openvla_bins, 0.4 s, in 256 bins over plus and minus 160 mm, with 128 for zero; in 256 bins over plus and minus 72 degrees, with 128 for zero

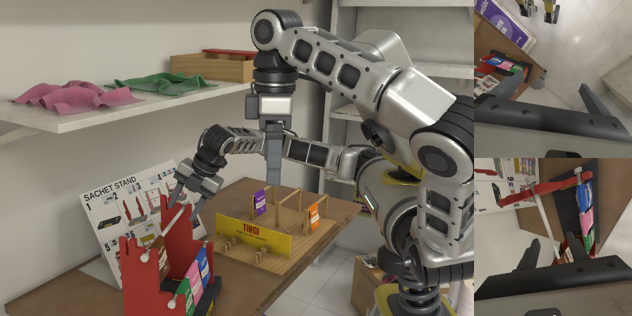R -138 130 1132, -45 83 34, 86 51 -10, 53. L 56 11 720, -1 95 31, -4 31 -95, 110. Base. Camera 774, 1 -95 -31

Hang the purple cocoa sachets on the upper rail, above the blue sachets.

161 101 208 135 138 128 122 128 128 128 128 128 128 255 128 128 128
